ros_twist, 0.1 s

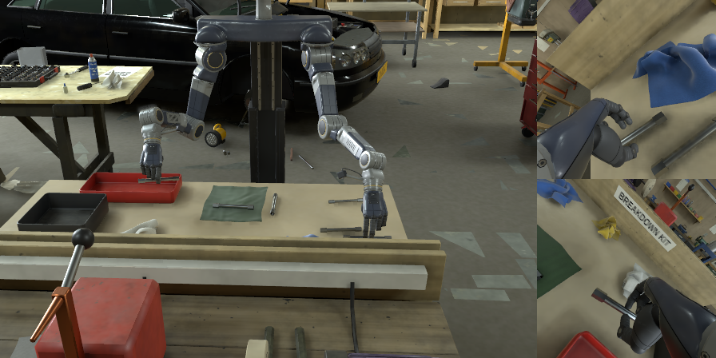R 488 -357 933, 0 0 -100, 99 17 0, 3, tips 17 33 107, 18 58 108, 6 45 63, -10 43 56, -22 42 51. L 671 371 849, 1 0 -100, -100 1 -1, 34, tips 15 -22 124, 24 -71 126, 7 -72 126, -10 -40 66, -21 -39 59. Base. Camera 2168 138 1744, -90 -5 -43, -5 100 -1

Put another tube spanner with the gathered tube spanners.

right_twist: {linear: {x: 0.000, y: 0.000, z: 0.000}, angular: {x: 0.00, y: 0.00, z: 0.00}}
right_gripper: {position: 0.000}
right_thumb: {thumb_x: 0.000, thumb_y: 0.000, thumb_z: 0.000}
right_index: {index_x: 0.000, index_y: 0.000, index_z: 0.000}
right_middle: {middle_x: 0.000, middle_y: 0.000, middle_z: 0.000}
right_ring: {ring_x: 0.000, ring_y: 0.000, ring_z: 0.000}
right_little: {little_x: 0.000, little_y: 0.000, little_z: 0.000}
left_twist: {linear: {x: -0.008, y: 0.001, z: -0.037}, angular: {x: 0.00, y: 0.00, z: 0.00}}
left_gripper: {position: 0.034}
left_thumb: {thumb_x: 0.000, thumb_y: 0.000, thumb_z: 0.000}
left_index: {index_x: 0.000, index_y: 0.000, index_z: 0.000}
left_middle: {middle_x: 0.000, middle_y: 0.000, middle_z: 0.000}
left_ring: {ring_x: 0.000, ring_y: 0.000, ring_z: 0.000}
left_little: {little_x: 0.000, little_y: 0.000, little_z: 0.000}
cmd_vel: {linear: {x: 0.000, y: 0.000}, angular: {z: 0.00}}
